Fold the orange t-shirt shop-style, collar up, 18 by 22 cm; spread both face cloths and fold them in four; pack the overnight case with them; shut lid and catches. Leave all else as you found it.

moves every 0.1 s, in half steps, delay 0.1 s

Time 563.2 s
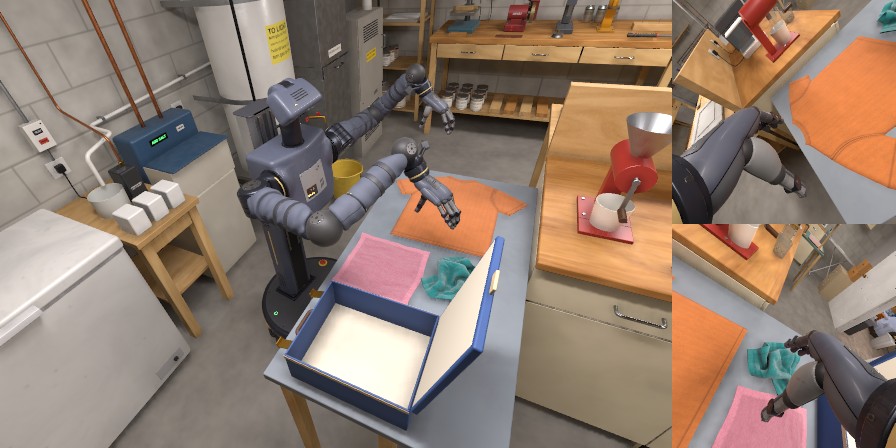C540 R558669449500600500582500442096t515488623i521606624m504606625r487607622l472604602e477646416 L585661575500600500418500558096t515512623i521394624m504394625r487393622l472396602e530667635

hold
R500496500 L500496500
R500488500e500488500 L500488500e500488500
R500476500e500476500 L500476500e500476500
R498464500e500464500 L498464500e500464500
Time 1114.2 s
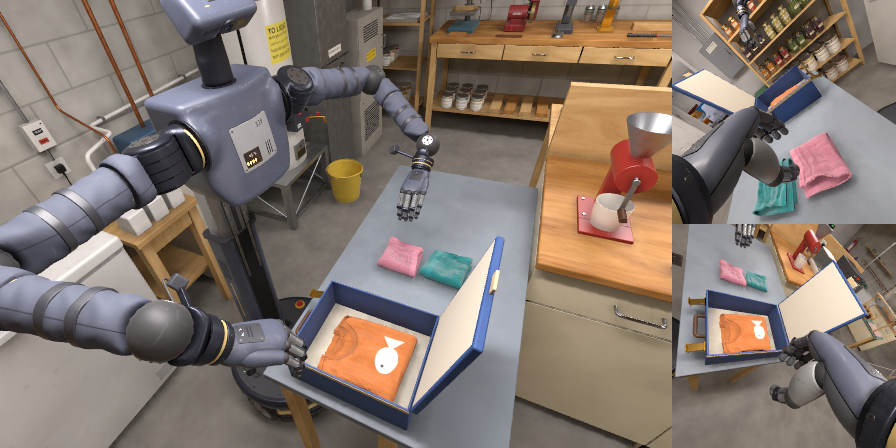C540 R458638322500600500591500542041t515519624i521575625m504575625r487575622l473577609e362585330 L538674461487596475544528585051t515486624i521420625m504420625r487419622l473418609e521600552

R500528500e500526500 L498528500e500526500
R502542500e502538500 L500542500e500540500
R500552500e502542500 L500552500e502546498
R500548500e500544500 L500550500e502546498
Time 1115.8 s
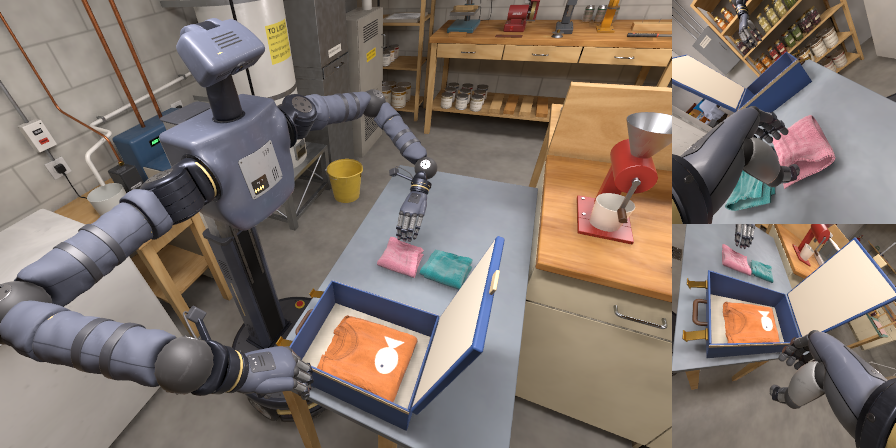C540 R458658322500600500591500542041t515519624i521575625m504575625r487575622l473577609e362604331 L538696461487596475544528585051t515486624i521420625m504420625r487419622l473418609e521621552

L503532508496500502500t500498500i500501500
L505530507496500502500t500499500
L503530506
L500524504498500500500
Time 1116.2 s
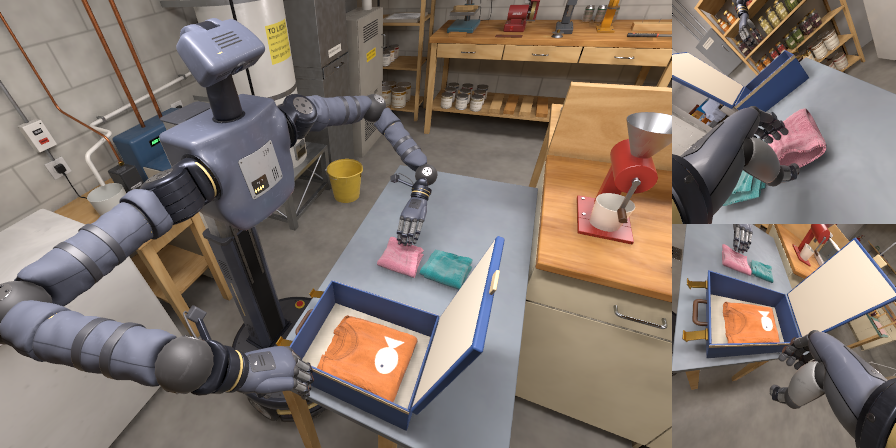C540 R458658322500600500591500542041t515519624i521575625m504575625r487575622l473577609e362604331 L538702463485595472543532584049t515485624i521421625m504421625r487420622l473418609e521624551

L500518502
L500516500
L500516500
L500514500
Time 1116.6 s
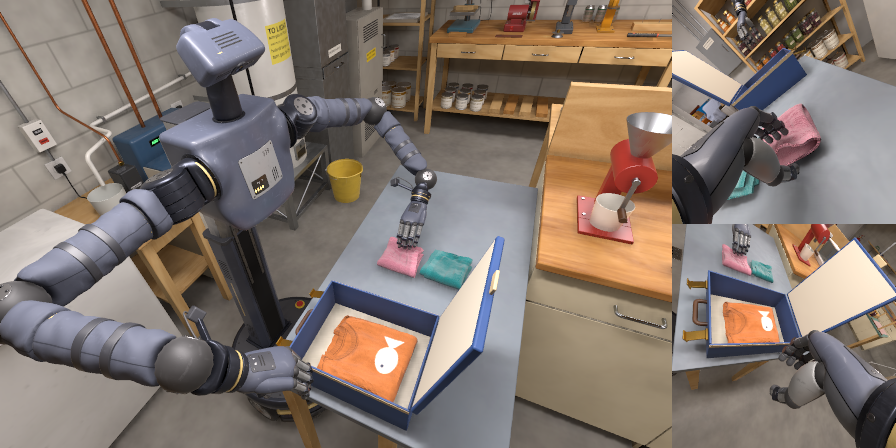C540 R458658322500600500591500542041t515519624i521575625m504575625r487575622l473577609e362604330 L538707463485595472543532584049t515485624i521421625m504421625r487420622l473418609e521627549

L500514500
L500516500
L500514500r500502500l500502500
L498508500t500495500i500503500m500502500r500507500l500506500
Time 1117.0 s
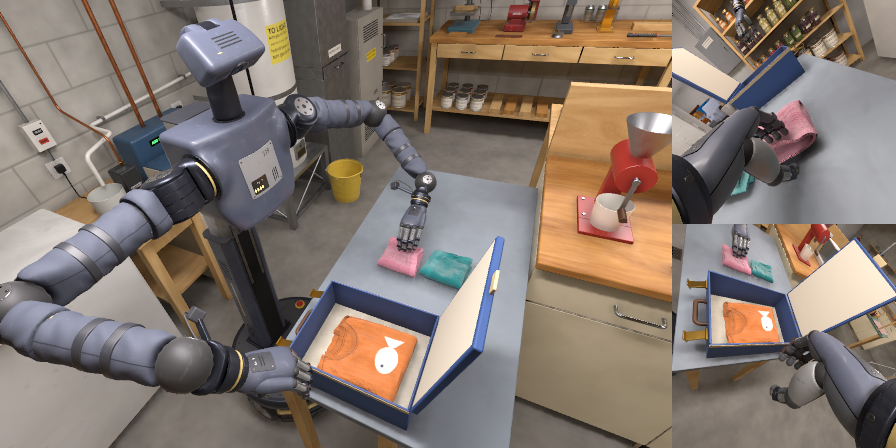C540 R458658322500600500591500542041t515519624i521575625m504575625r487575622l473577609e362604331 L539710463485595471543532584049t515485624i521421625m504421625r487420622l473419609e521628548

L498508498498500502500t500493500i500504500
L498508496496500502500t501491499i500505499m500503499l500504500
L497506494496500502500i500504499m500503499r500503500l500503500
L498504496496500502500t500494499i500505499m500504499r500503500l500504500
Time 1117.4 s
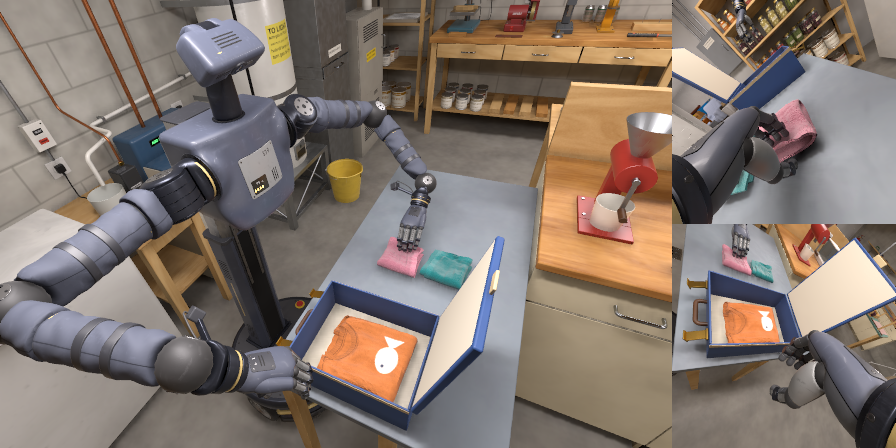C540 R458658322500600500591500542041t515519624i521575625m504575625r487575622l473577609e362604331 L538710463485594471543533584037t515477623i521425625m504423625r487427622l472424609e521629548

L498502498494500503500t499504501i500501500m500503500r500499500l500499500
L498502498t500502501m500500501r500501500l500501500
L498502498496500502500t500497500i500502500m500501500r500502500l500502500
L498504498496500502500t500493499i500504500m500502500
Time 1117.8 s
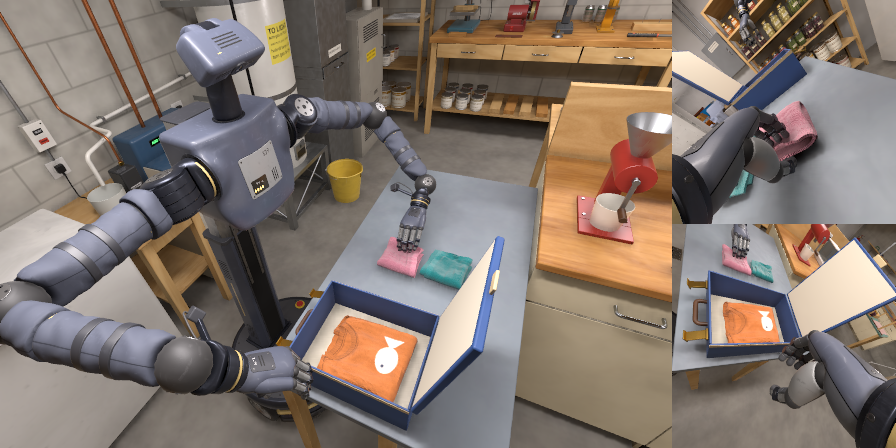C540 R458658322500600500591500542041t515519624i521575625m504575625r487575622l473577609e362604330 L538710462483593468542536583033t515475623i521427625m504426625r487428622l472426610e521630548

L498504496494500503500
Lt500495499i500504500m500502500r500502500l500502500
L500500498496500502500t500497500i500503500m500502500r500503500l500503500
L500500498494500503500t500497500i500503500m500502500
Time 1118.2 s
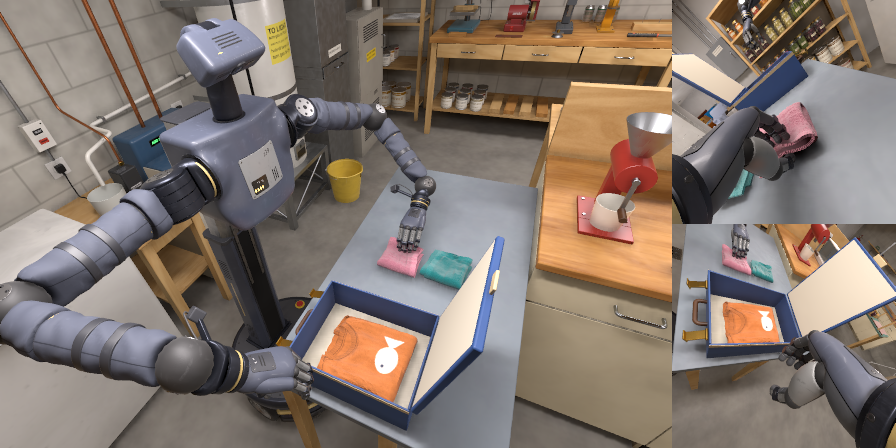C540 R458658322500600500591500542041t515519624i521575625m504575625r487575622l473577609e362604331 L538711461482592465542539582023t515468622i521431625m504429625r487431622l472429610e521631547

L498502498494500503500i500503500m500502500r500503500l500503500
L498502498494500503500t500497500i500503500m500502500e494516499
L500502498494500505500i500503500m500503500r500503500l500503500e492518499
L500502498493500505500t500497499i500503499e492518499
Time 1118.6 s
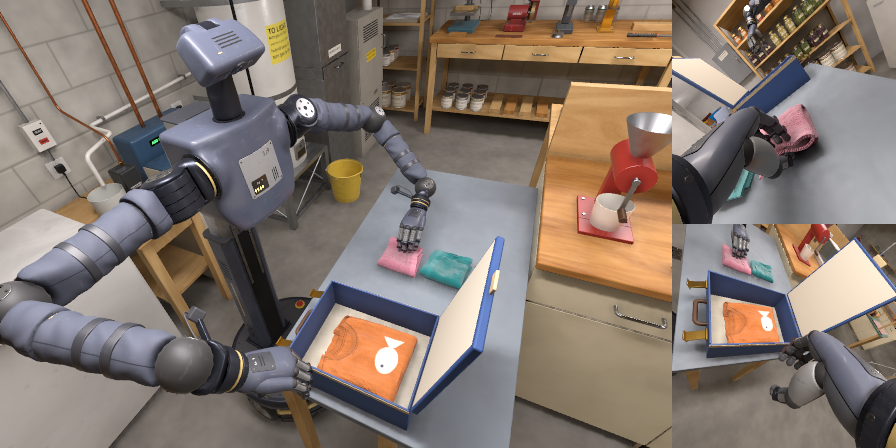C540 R458658322500600500591500542041t515519624i521575625m504575625r487575622l473577609e362604331 L537711461480590461541544580017t516465622i521434625m504431624r487435622l472433610e520633547

L500500498492500503500i500503499m500503500r500503500l500503500
L498502498492500503500t500497499i500503499
L498502498492500503500t500498500e496516496
Le494514499
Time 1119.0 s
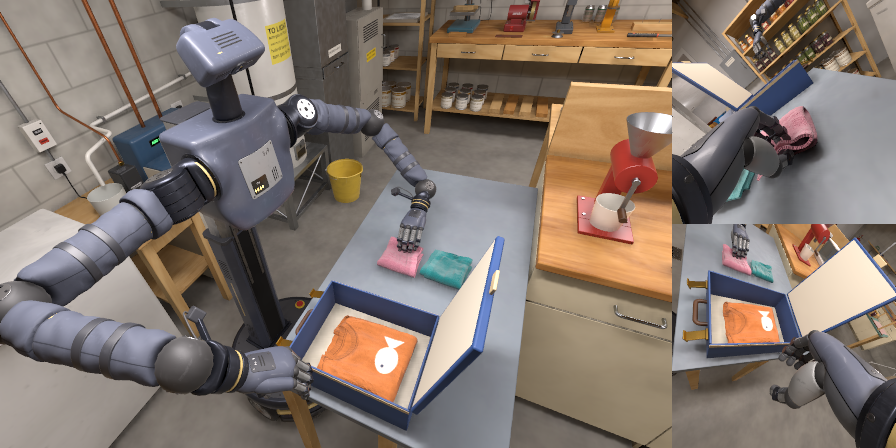C540 R458658322500600500591500542041t515519624i521575625m504575625r487575622l473577609e362604331 L537711460477587456540550577012t516462622i521437624m504434624r487437622l472436610e519636547

Lr500501500l500501500
Lt500501501
Lm500501500r500501500
Lt500499500i499502500r500501500
Lt500497499i499503500m500502500r500502500l500501500
hold
Ll500501500
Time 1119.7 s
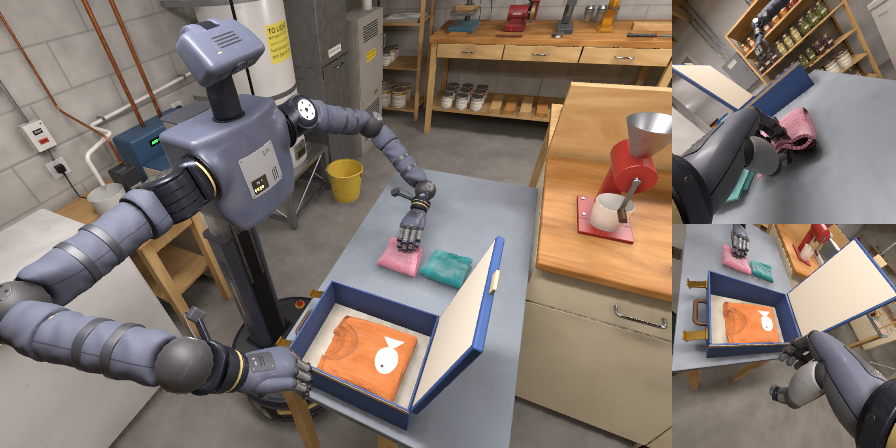C540 R458658322500600500591500542041t515519624i521575625m504575625r487575622l473577609e362604331 L537711460477586455539551577009t515461622i520438625m504436625r487439622l472438610e518638547

Lt501498500i500503500m500502500l501501500
Lr500501500
Lt501498500l500501500
Lt500497499i500504499m500502499r500502500l500502500
Lt500496499r500503500
hold
Lm500502500
Ll500501500
Li500504499
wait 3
L500500500502500500500t501494498i500506498m500503499
L500496500506500499500t501490497i500508498
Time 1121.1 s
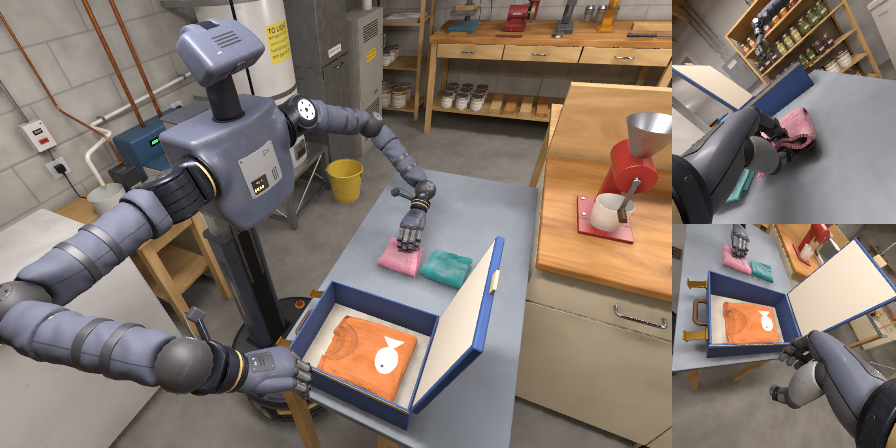C540 R458658322500600500591500542041t515519624i521575625m504575625r487575622l473577609e362604330 L537711460477586455539551577006t515460622i521439625m504438625r487442622l472441609e518638547

L500496500506500497500t501495498i500505498r500500499l500499500
L500496500506500495500t500506501i500499500m500498500r500495499l500494500
L502496502507500495500t500512502i500496500m500496501r500492500l500493500
L502496502510500497500t500513503i500495501l500493500
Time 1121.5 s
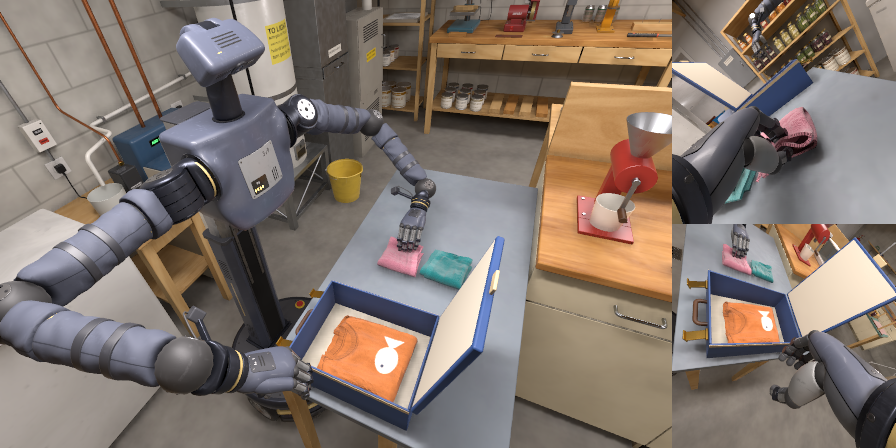C540 R458658322500600500591500542041t515519624i521575625m504575625r487575622l473577609e362604330 L537710460479588458540547578005t515460622i521440625m504439625r487441621l472439610e518636548

L502498504510500497500t500512502i500492501m501494501r500494500l500494500
L502498504509500495500t500506500i500496500m500497500
L500498504509500495500t500505500i500495500m500495500r500495500l500495500
L500498504507500495500t500502500i500499500m500498500r500498500l500498500
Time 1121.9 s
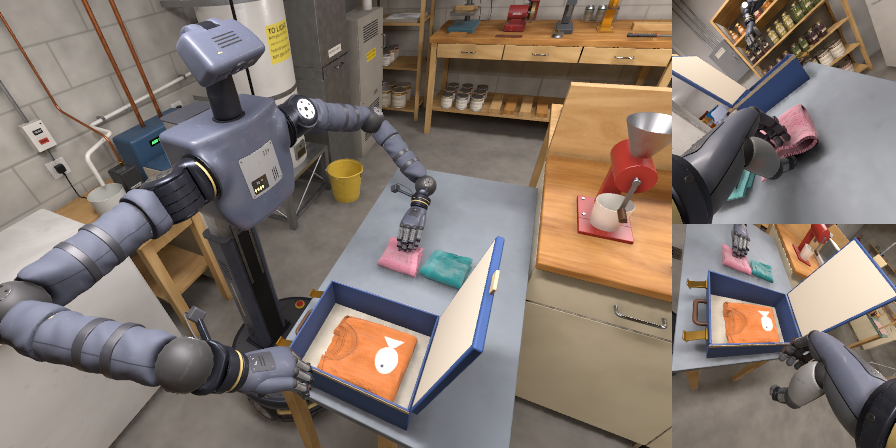C540 R458658322500600500591500542041t515519624i521575625m504575625r487575622l473577609e362604331 L538710461481592465542540582026t515474625i521432626m504433626r487433622l472431610e519634548

L502498504507500495500t500505500i500495500m500495500r500495500l500495500
L502498504509500495500t500503500i500497500m500497500r500497500
L503498506509500495500t500505500i500495500m500495500r500494500l500494500
L503496506509500495500t500503500i500498500m500497500r500497500l500497500
